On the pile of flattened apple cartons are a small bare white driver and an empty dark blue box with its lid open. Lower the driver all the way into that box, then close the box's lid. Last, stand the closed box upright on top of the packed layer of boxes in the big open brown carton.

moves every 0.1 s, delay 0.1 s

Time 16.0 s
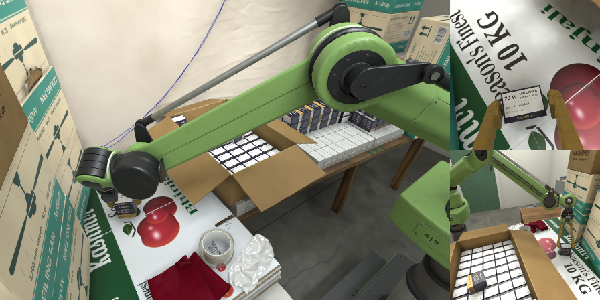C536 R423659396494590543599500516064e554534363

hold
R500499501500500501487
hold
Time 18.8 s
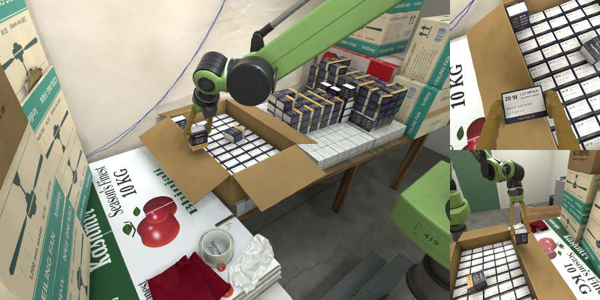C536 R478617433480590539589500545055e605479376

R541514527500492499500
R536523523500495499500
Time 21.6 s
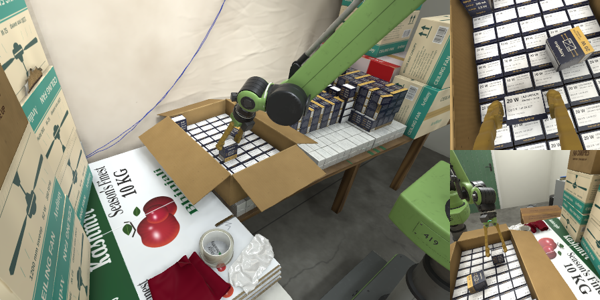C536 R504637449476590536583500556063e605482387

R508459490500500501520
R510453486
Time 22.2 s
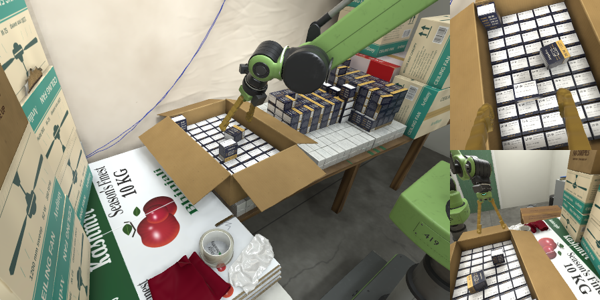C536 R509611441476590536583500556089e625469375

hold
hold
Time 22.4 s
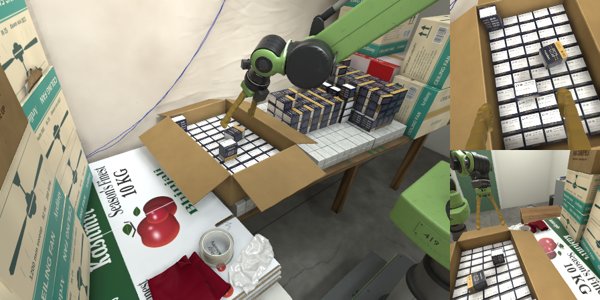C536 R510609440476590536583500556089e629468373

R501499501
hold
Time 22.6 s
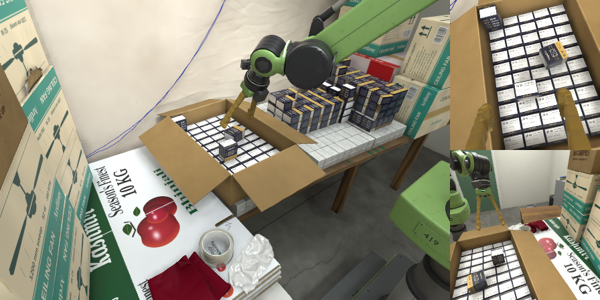C536 R510609440476590536583500556089e629468373

hold
hold
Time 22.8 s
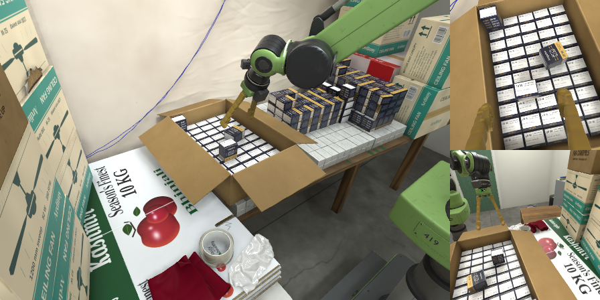C536 R510609440476590536583500556089e629468373

hold
hold
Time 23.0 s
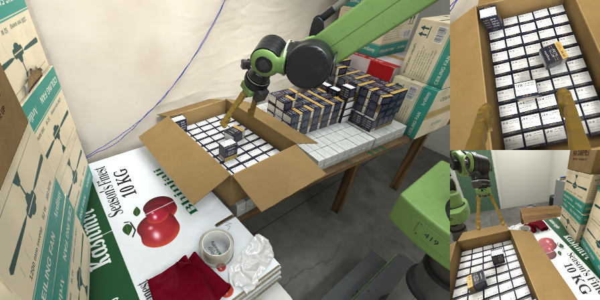C536 R510609440476590536583500556089e629468373

hold
hold
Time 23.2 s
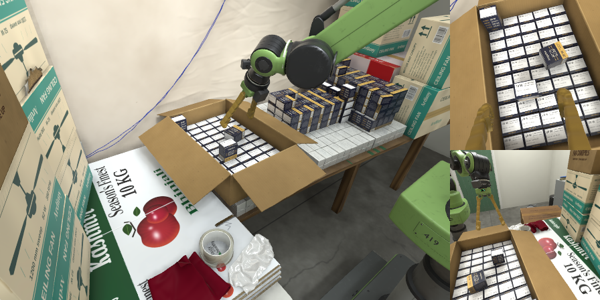C536 R510609440476590536583500556089e629468373

hold
hold
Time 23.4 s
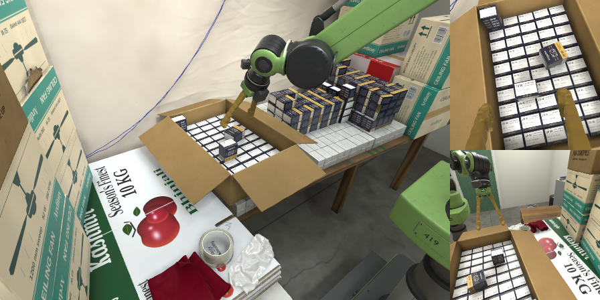C536 R510609440476590536583500556089e629468373

done
